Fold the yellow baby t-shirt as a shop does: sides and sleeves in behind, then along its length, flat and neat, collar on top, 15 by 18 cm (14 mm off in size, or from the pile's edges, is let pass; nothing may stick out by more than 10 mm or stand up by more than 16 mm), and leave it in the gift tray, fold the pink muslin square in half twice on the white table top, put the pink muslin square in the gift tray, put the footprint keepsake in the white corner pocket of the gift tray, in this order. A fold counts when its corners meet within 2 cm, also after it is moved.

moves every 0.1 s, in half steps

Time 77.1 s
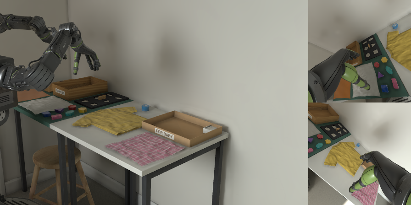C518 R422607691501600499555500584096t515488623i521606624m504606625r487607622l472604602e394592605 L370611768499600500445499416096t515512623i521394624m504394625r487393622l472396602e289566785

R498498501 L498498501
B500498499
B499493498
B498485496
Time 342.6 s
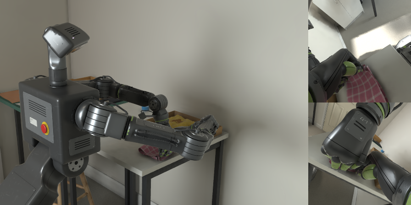C518 R527682642475595515432471567000t514542625i520549625m504549626r488547622l472549609e536635551 L511682626478595521432469567000t512457625i517450625m503452626r488453621l473451609e444622675

Ri499488495
hold
hold
R497494499 L496494500
R497492499 L496492500
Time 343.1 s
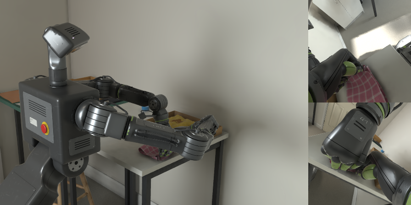C518 R527682642475595515432471567000t514542625i519549625m504549626r488547622l472549609e536635551 L511681626478595521432469567000t512457625i517450625m503452626r488453621l473451609e444622675

R497490502 L496490500
R497488502 L496490500
R494488501 L494490501
R492490503 L492490503
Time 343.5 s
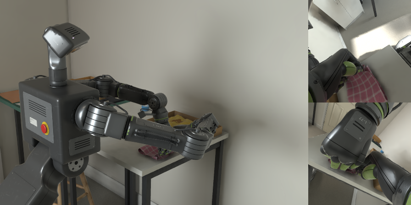C518 R526680643475595515432471567000t514542625i519549625m504549626r488547622l472549609e536634551 L511680626478595521432469567000t512457625i517450625m503452626r488453621l473451609e444621675

R490490504 L493490504
R490490504 L491492505
R491492505 L490494506
R491494505 L490496504
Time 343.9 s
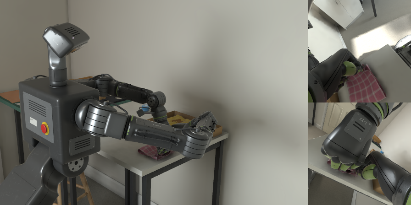C518 R525679643475595515432471567000t514542625i519549625m504549626r488547622l472549609e536634551 L509679627478595521432469567000t512457625i517450625m503452626r488453621l473451609e443621677

R490494504 L492496503
R492496503 L492496503
hold
L497498502
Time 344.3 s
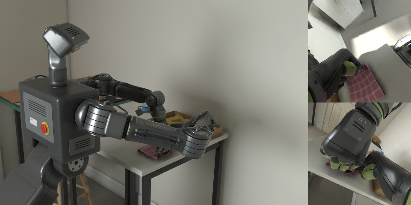C518 R524678644475596515432471567000t514542625i519549625m504549626r488547622l472549609e536634551 L508678628478595521432469567000t512457625i517450625m503452626r488453621l473451609e442621678

hold
hold
hold
R496496500
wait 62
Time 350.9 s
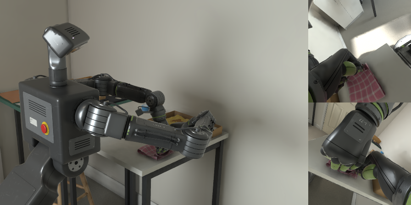C518 R524678644475595515432471567000t514542625i519549625m504549626r488547622l472549609e536634551 L508678628478595521432469567000t512457625i517450625m503452626r488453621l473451609e442621678

R497498502501500502500 L494498501
R493498504 L492498503
R491500505501500502500 L490498504503500501500
R491500505503500501500 L489498505
